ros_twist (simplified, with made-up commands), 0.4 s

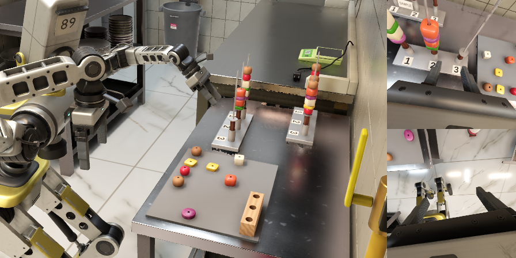R 279 -292 277, 0 0 -100, 0 -100 0, 110. L 507 357 152, 70 -13 -70, -18 -98 0, 46. Base. Camera 603 -1158 812, -10 88 -46, 99 14 5

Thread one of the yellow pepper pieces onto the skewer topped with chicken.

right_twist: {linear: {x: 0.000, y: 0.000, z: 0.000}, angular: {x: 0.00, y: 0.00, z: 0.00}}
right_gripper: {position: 0.110}
left_twist: {linear: {x: -0.001, y: -0.228, z: -0.074}, angular: {x: -0.01, y: 0.00, z: -0.10}}
left_gripper: {position: 0.046}
cmd_vel: {linear: {x: 0.000, y: 0.000}, angular: {z: 0.000}}
